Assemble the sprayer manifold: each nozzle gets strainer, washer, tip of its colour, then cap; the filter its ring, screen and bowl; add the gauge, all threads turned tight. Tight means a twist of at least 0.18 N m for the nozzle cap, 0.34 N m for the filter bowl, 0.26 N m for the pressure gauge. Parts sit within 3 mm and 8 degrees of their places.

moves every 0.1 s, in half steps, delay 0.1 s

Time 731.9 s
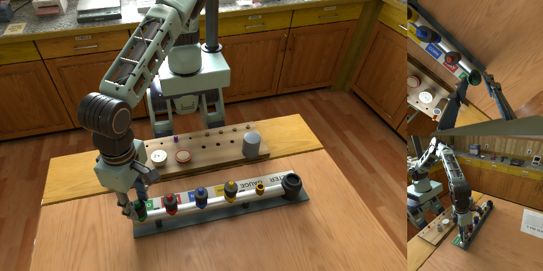C545 R461645336500600500479500402043e492553415

R498498500500402500500
R500500500500426500500e488494502
R502500500500450500481
R500500500500476500500
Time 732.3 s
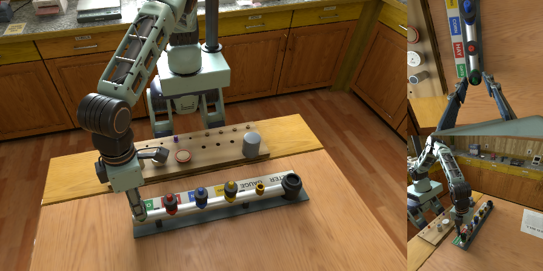C545 R460645336500600500543500410043e488551416

R498500500
hold
hold
hold
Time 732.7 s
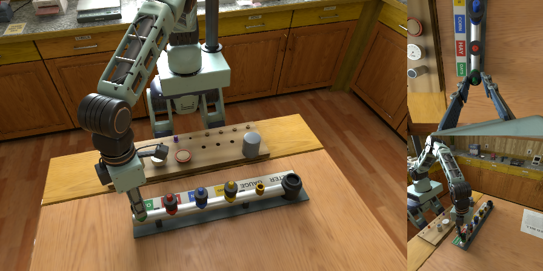C545 R460645336500600500549500413033e487551416

hold
hold
R500500500500530500500
R500500500500564500500
R500500500500590500500
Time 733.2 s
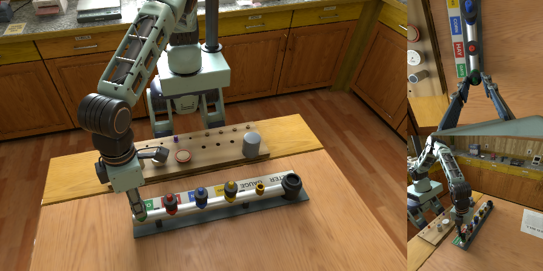C545 R460645336500600500534500406033e488551416

R500500500500604500500e525514492
R500500500500610500500
R500500500500612500500
R500500500500612500500e527516492
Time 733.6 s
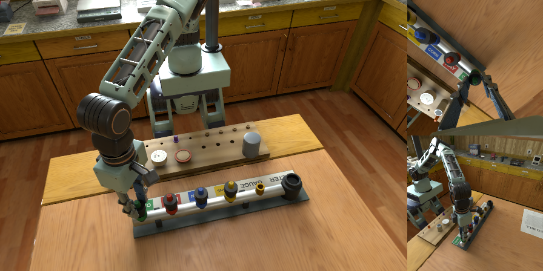C545 R460646336501600500456500410033e492554415

R500500500500612500500
R500500500500614502500
R500500500500612500500
R500500500500614500500e523520492
